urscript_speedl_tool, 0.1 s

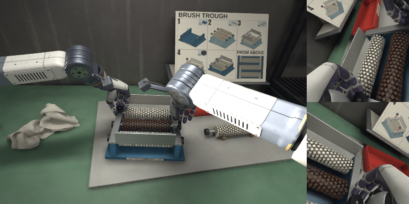R 89 388 461, 0 100 -1, 22 1 98, 20, tips 17 30 123, 22 64 125, 4 66 125, -12 60 122, -28 62 110. L -107 391 529, 0 100 0, -70 0 -71, 21, tips 16 -29 124, 21 -65 125, 4 -65 125, -12 -59 122, -27 -61 110. Base. Camera 507, 2 56 83, 100 -4 0

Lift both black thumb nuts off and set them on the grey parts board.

speedl(in_tool([0.002, -0.005, -0.006, -0.05, 0.01, -1.70]), a=5) # right
rq_move(240) # right
set_thumb([-0.003, -0.011, 0.010]) # right
set_index([0.000, 0.000, 0.000]) # right
set_middle([0.000, 0.000, 0.000]) # right
set_ring([0.000, 0.000, 0.000]) # right
set_little([0.000, 0.000, 0.000]) # right
speedl(in_tool([0.000, -0.011, -0.002, 0.03, 0.00, -1.68]), a=5) # left
rq_move(238) # left
set_thumb([-0.003, 0.014, 0.001]) # left
set_index([-0.001, -0.010, 0.000]) # left
set_middle([0.000, 0.000, 0.000]) # left
set_ring([0.000, 0.000, 0.000]) # left
set_little([0.000, 0.000, 0.000]) # left
set_base([0.000, 0.000, 0.00])
